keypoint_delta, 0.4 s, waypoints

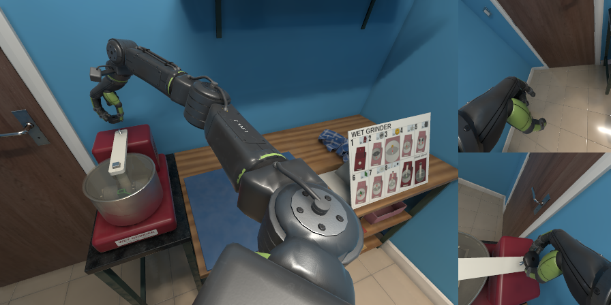R -387 321 571, 0 100 0, -98 0 19, 32, tips 15 22 124, 24 68 126, 6 69 125, -10 42 56, -22 42 51. L -484 308 -224, 0 100 0, 87 0 -50, 36, tips 15 -12 124, 15 -82 125, 7 -43 74, -10 -40 66, -21 -39 60. Base. Head -61 40. Camera 635, 0 64 77, 100 0 0

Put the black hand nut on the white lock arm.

R502500499485500503514500498t501518496i499491498m500491497r500500500l500500500 L499500500498500503506500498t500501500i500500500m500500500r500499499l500500500 B500500500
